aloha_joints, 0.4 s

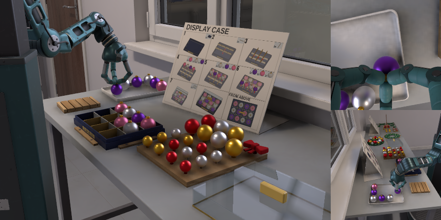R joints 31 16 88 -38 -91 -112, 395 -271 49, 0 0 -100, 26 97 0, 5, tips 0 -11 136, 10 6 136, -9 5 136. Torso joints 713. Base. Camera -1078 -404 449, 94 -3 -33, -4 -100 -3
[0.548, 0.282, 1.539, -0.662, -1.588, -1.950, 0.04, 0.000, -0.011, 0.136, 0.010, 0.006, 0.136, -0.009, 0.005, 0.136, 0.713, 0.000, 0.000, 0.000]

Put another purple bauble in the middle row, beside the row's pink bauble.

[0.571, 0.272, 1.746, -0.666, -1.729, -2.088, 0.00, 0.000, -0.006, 0.133, 0.004, 0.002, 0.132, -0.004, 0.002, 0.132, 0.713, 0.000, 0.000, 0.000]
